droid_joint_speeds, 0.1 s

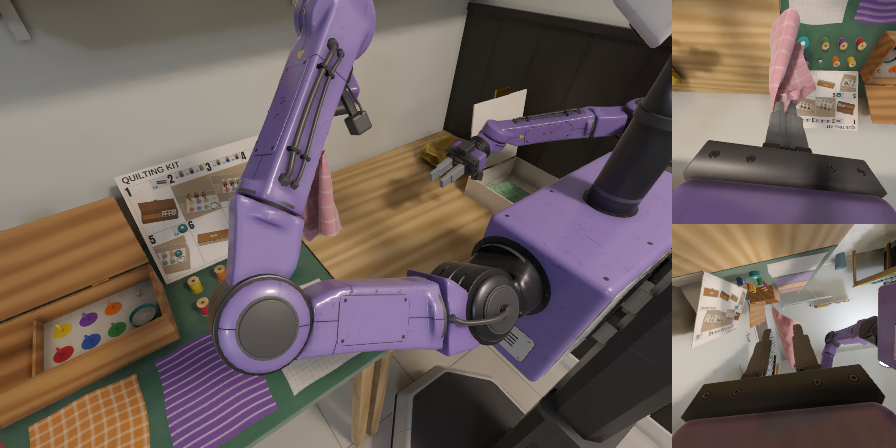R joints 103 69 67 122 -3 -45 -76, 415 -69 215, -3 96 -29, -100 -3 0, 26. L joints 145 72 88 114 -19 -134 86, 399 299 448, 45 -7 -89, 17 99 1, 3. Torso joints 692. Base. Camera -65 541 717, 64 -38 -67, -53 -85 -2

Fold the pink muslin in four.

[-0.10, 0.00, 0.03, -0.01, 0.10, 0.01, -0.13, 0.72, -0.11, -0.29, 0.04, -0.11, 0.10, 0.23, -0.34, 0.96, 0.000, 0.000, 0.000, 0.00]
